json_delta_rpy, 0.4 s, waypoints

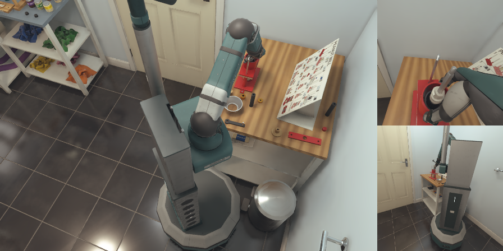R 528 410 928, -17 32 -93, 98 16 -13, 67, tips 17 5 125, 24 86 125, 6 86 125. Base. Camera -174 -508 2125, 16 49 -86, 92 -40 -6

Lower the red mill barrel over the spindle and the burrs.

{"arm": {"position": {"x": -1.7, "y": 2.5, "z": 0.2}, "rotation": {"roll": 0.0, "pitch": 0.1, "yaw": 0.5}, "grip": 0.79, "thumb": {"thumb_x": 0.2, "thumb_y": -5.5, "thumb_z": -0.1}, "index": {"index_x": -0.2, "index_y": 5.6, "index_z": 0.0}, "middle": {"middle_x": -0.1, "middle_y": 5.4, "middle_z": 0.1}}}
